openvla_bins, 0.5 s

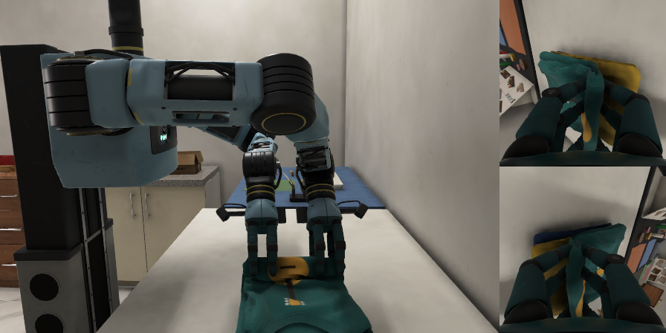R 150 191 682, 2 88 -48, -3 -48 -88, 5, tips 19 -20 129, 19 1 131, -19 -3 129, -19 -24 130. L 25 193 683, 2 88 -48, 2 48 88, 5, tips 18 25 129, 19 4 129, -19 4 129, -19 25 130. Base. Camera 1173, -3 -99 -17

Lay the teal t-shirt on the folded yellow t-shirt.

128 129 130 128 128 128 0 128 128 128 128 128 128 128 128 128 128 128 128 129 130 128 128 128 128 0 128 128 128 128 128 128 128 128 128 128 128 128 128 128 128
